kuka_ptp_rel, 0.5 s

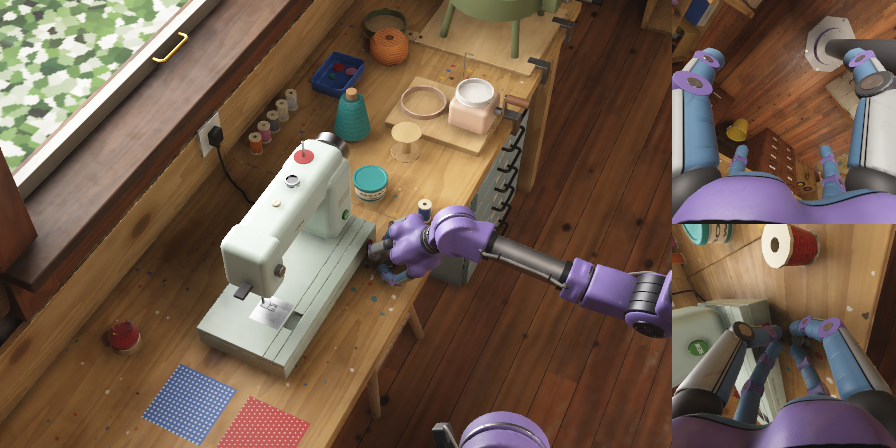R joints 16 16 80 24 -68 -102, 737 -431 33, 62 -17 -76, -34 82 -46, 24, tips 0 -17 179, 25 -1 179, -1 26 179, -17 0 179. L joints 24 139 127 -69 103 -99, 329 363 553, 0 0 -100, 0 -100 0, 195, tips 0 110 179, 110 0 179, 0 -110 179, -110 0 179. Camera 302 776 1629, 27 -60 -76, -92 -38 -3

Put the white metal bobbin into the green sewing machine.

R: PTP_REL {A1 1.81, A2 -0.95, A3 5.11, A4 2.73, A5 -8.36, A6 2.18}
R: GRIP(14.7)
R: SET_thumb({thumb_x 0.0, thumb_y 8.2, thumb_z -0.2})
R: SET_ring({ring_x 8.0, ring_y 0.1, ring_z 0.4})
